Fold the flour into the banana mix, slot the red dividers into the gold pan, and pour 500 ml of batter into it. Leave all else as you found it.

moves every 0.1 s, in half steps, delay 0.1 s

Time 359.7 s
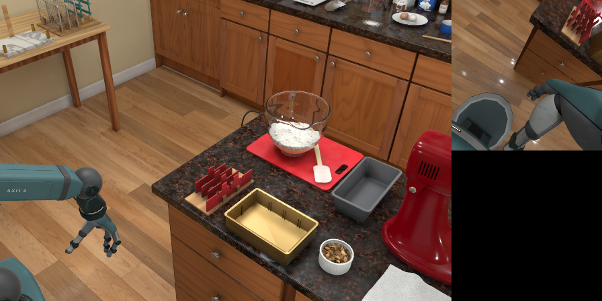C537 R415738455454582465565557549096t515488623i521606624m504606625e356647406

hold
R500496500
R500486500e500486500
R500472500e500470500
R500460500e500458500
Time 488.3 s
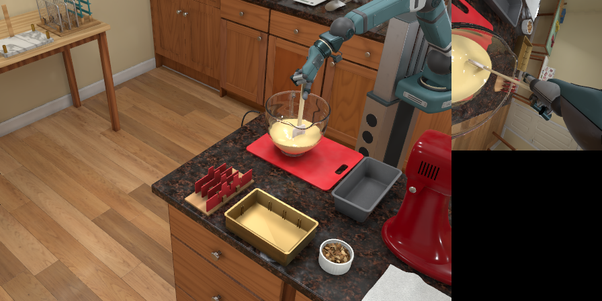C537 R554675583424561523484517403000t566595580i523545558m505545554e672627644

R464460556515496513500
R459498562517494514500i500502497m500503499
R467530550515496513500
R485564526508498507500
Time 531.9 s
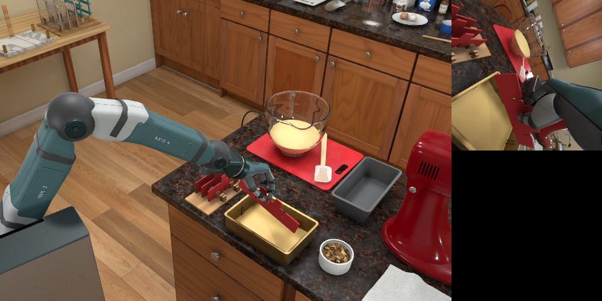C537 R533717487536591480564492577000t516540624i522553625m504553625e429624442

hold
hold
hold
hold
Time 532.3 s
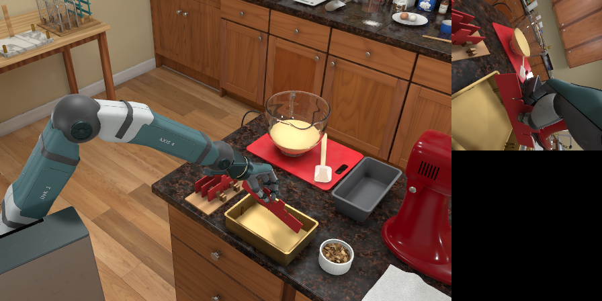C537 R534718488537591480563491577000t516540624i522553625m504553625e431625443

R500490500
R501482498
R503488499497494494500
R506500501492488489500
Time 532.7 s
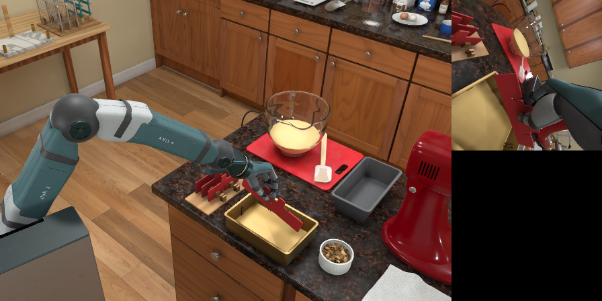C537 R535716488537591480563491577000t516540624i522553625m504553625e430625443

R509508500489486487500
R509512500487486486500
R507512499487486486500
R509512500488486484500
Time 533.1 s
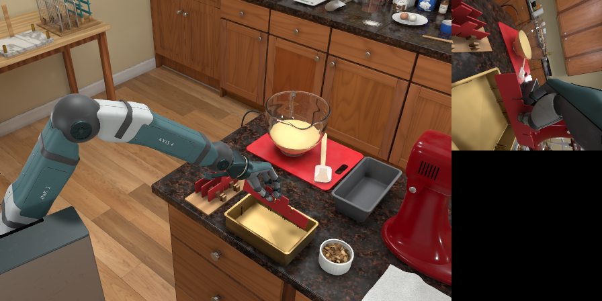C537 R537717488546586478555492583000t516540624i522553625m504553625e431625443

R509510500489488487500
R506508501490490490500
hold
R500500500499498497500
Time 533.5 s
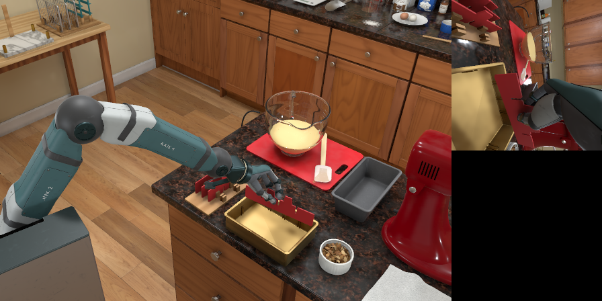C537 R539718488556579475547494588000t516540624i522553625m504553625e432626444

hold
hold
B501500499
B509500493
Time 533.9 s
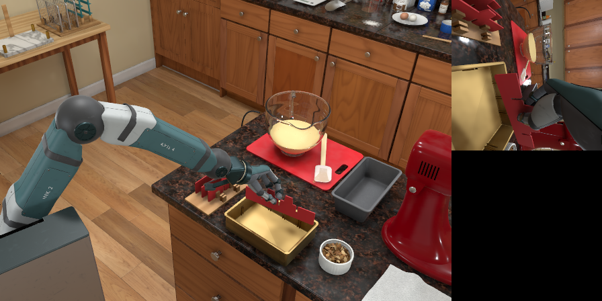C537 R539718488557578475546494589000t516540624i522553625m504553625e432626444

B524500481
R497500501 B539499469
B549498461
B552498458
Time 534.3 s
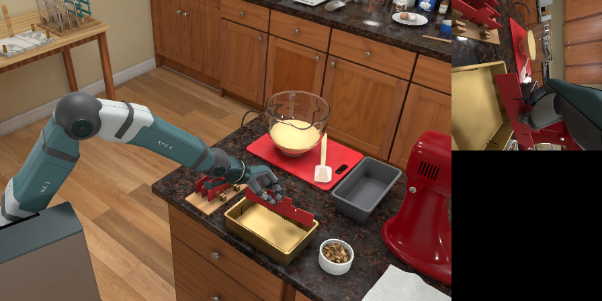C537 R538719488556578473551494586000t516540624i522553625m504553625e429626449

B548499463
R501500498500500500500 B537499472
R501500498 B520500483
R502500497
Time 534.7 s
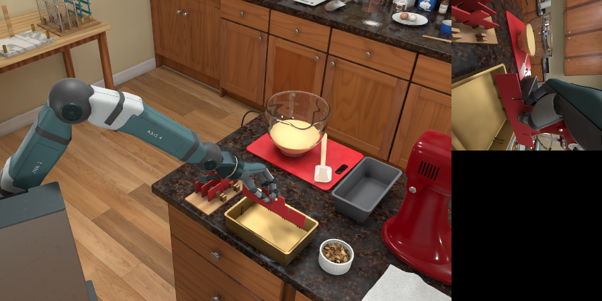C537 R534718489553578466560494580000t516540624i522553625m504553625e422626462

hold
R500500500
hold
hold
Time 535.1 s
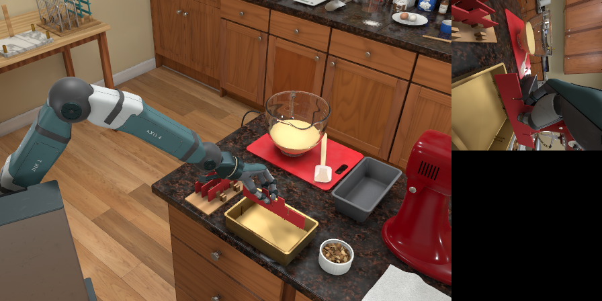C537 R534719489552578466560494579000t516540624i522553625m504553625e422626463

hold
hold
hold
R500506500
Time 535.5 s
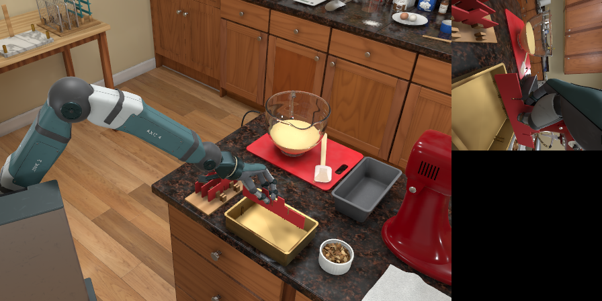C537 R534719489552578466561494579000t516540624i522553625m504553625e422626463

R499514497502502501500
R499522497
R498526499
R500530500
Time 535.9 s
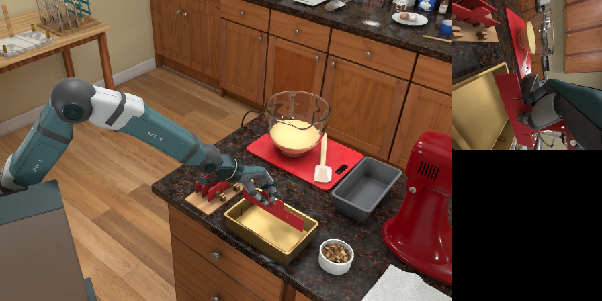C537 R534721488552579466561494579000t516540624i522553625m504553625e423627463

R500528500
R500524500
R500518500
hold
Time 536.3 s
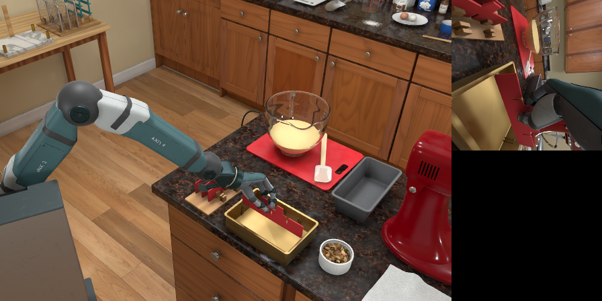C537 R534727488552579466561494579000t516540624i522553625m504553625e426629464

R499504502
hold
hold
R500502500
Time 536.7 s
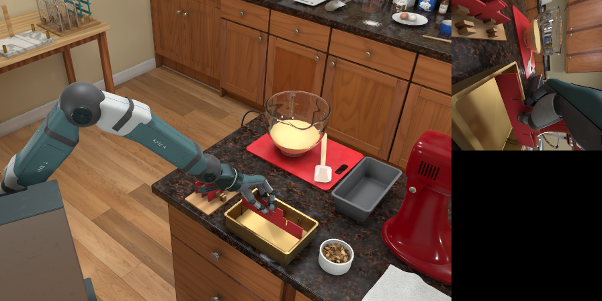C537 R534729488552579466561494579000t516540624i522553625m504553625e427630464

R502504501
R502508501t502512496
R500510500
R500508500
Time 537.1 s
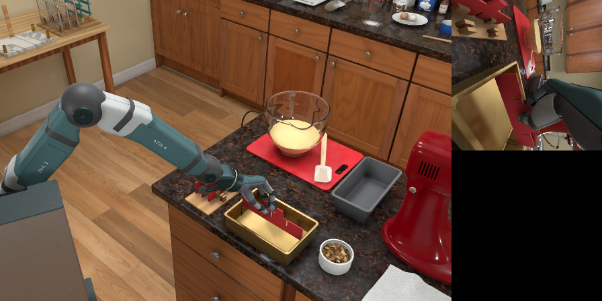C537 R535730488552579466561494579000t516540624i522553625m504553625e427631464

R500506500
hold
hold
hold
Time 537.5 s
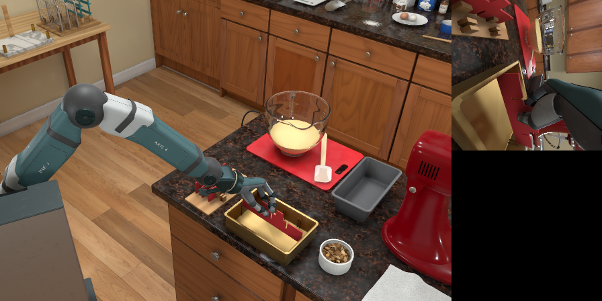C537 R535731488552579466561494579000t516540624i522553625m504553624e428631464

hold
R498500499
hold
R498500499
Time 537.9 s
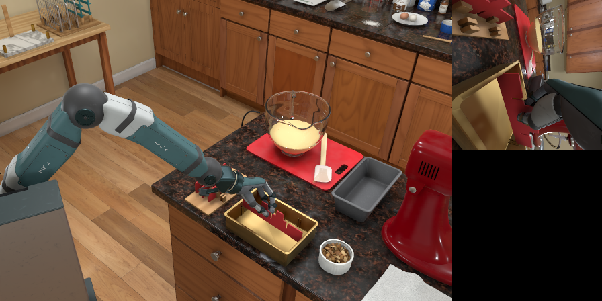C537 R535731488552579466561494579000t516540624i522553625m504553624e428631464

R498500499
hold
R498500499
hold
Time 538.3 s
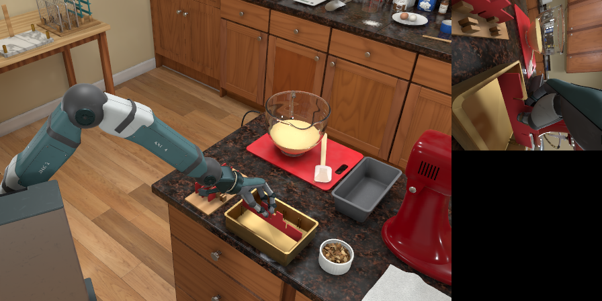C537 R534731488552579466561494579000t516540624i522553625m504553624e428631464

hold
R500496500
R500494500
R500492500
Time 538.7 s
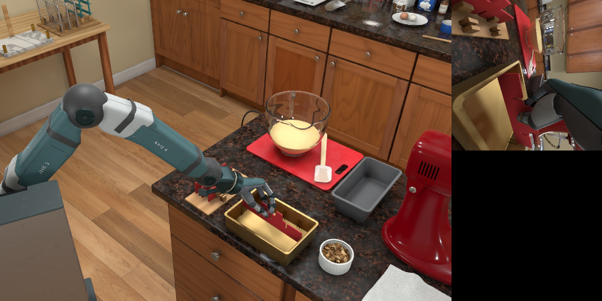C537 R534731488552579466561494579000t516540624i522553625m504553624e427631464

R500494500
R500496500
hold
hold
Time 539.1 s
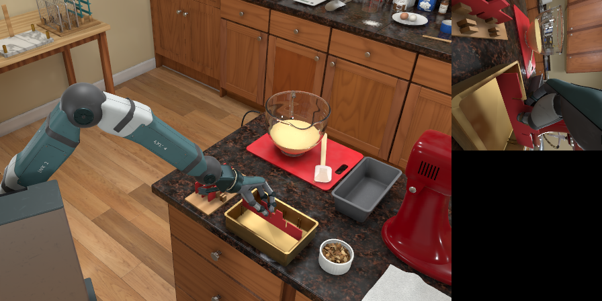C537 R534730488552579466561494579000t516540624i522553625m504553624e427631464

R502498501499500502500
R503496499
R503496499496498503500
R503498499496498503500
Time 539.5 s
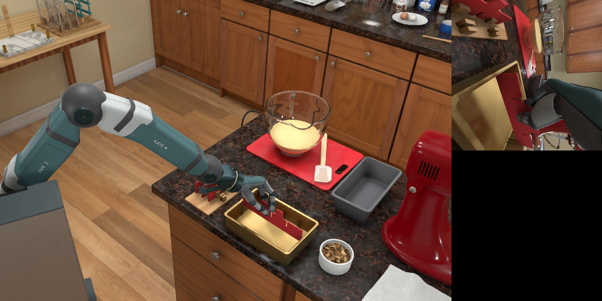C537 R535730488551579466561494579000t516540624i522553625m504553624e427631464

Rt500513495i498492496
R500500500
hold
hold
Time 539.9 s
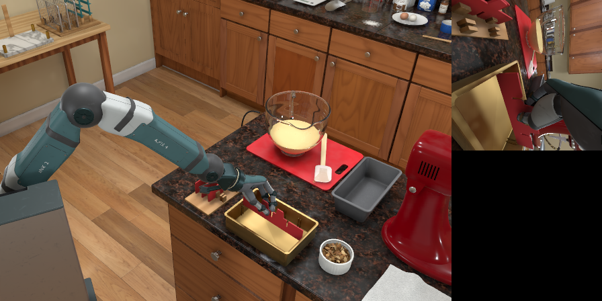C537 R535729488550579465561496579000t516540624i521553625m504553624e427631464

hold
R500500500497498501500
hold
R500502500
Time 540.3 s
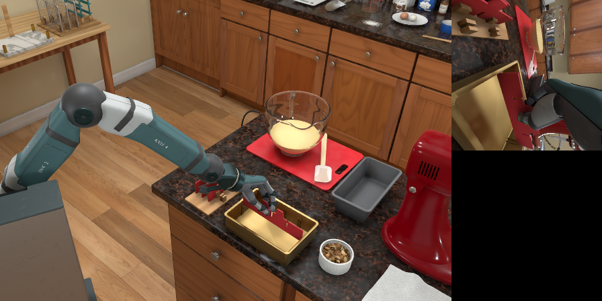C537 R535729488550579465560497580000t516540624i521553625m504553624e427631464

R500504500
R498506499
R498506499
R500506500
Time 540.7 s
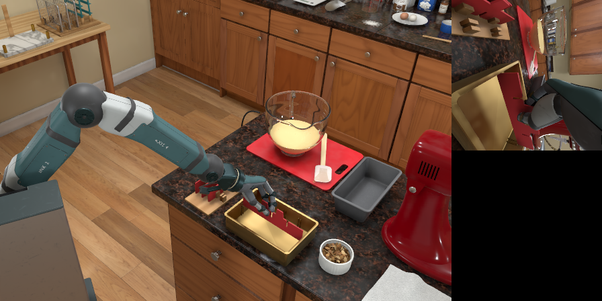C537 R535730488550579465560498580000t516540624i521553625m504553624e428631464

hold
hold
hold
hold
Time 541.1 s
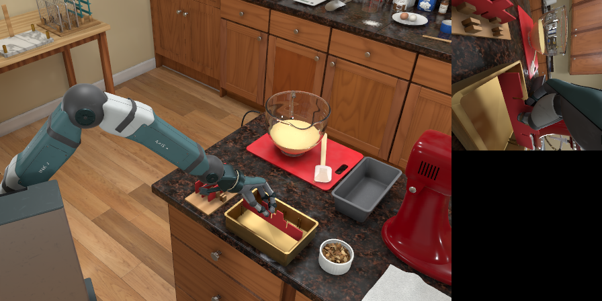C537 R535731488550579465560498580000t516540624i521553625m504553624e428631464

hold
R499500497
hold
hold
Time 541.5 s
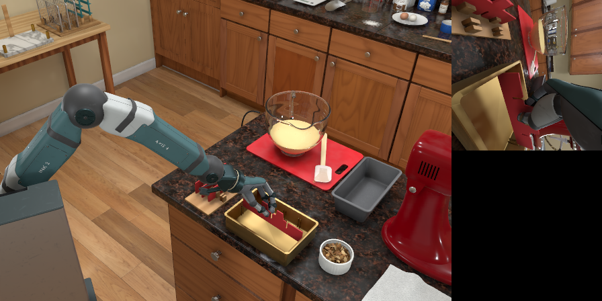C537 R535731488550579465560498580000t516540624i521553625m504553624e428631464

hold
hold
R499502497
R499504497
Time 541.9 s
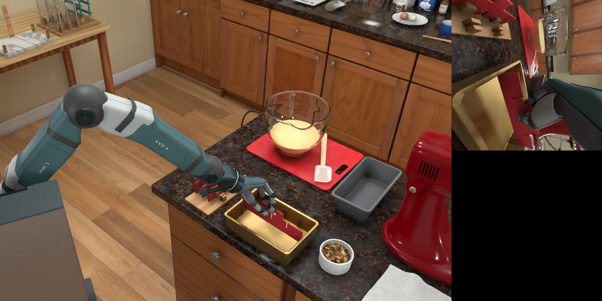C537 R535731488550579465560498580000t516540624i521553625m504553624e428631464

R500506500
R500506500
hold
R501502498
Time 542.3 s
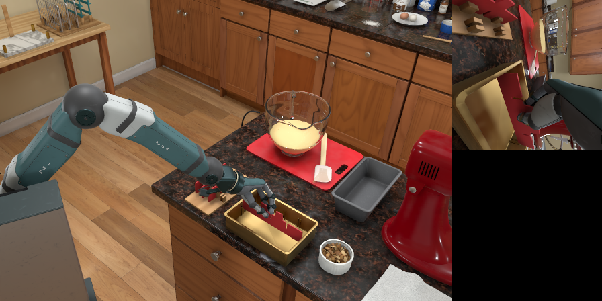C537 R534732488550579465560498580000t516540624i521553625m504553624e428631464

hold
hold
hold
R500504500t499512495
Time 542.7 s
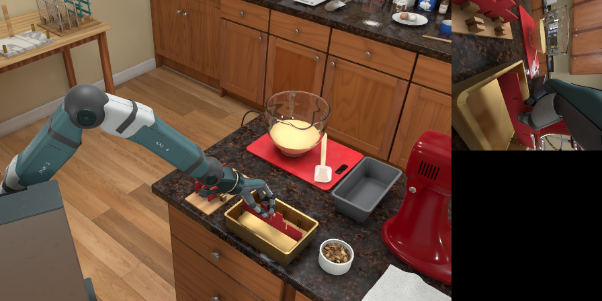C537 R534732488550579465560498580000t516540624i521553625m504553624e428632464

R500510500
R500516500499500502500
R502520501
R502520501
